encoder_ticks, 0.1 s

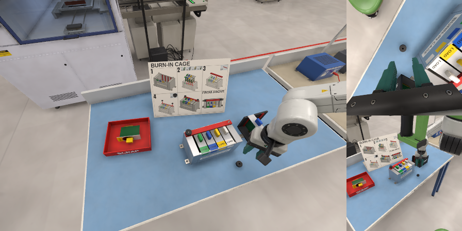R joints 77 103 -130 120 -100 49 -93, 605 -170 151, 0 0 -100, 71 71 0, 36. Torso joints 617. Base. Camera 512 173 649, 56 -17 -81, -29 -96 0
2924,3218,563,3411,915,2601,985,36,617,0,0,2048

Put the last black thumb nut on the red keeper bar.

2934,3156,553,3376,873,2618,679,36,618,0,0,2048
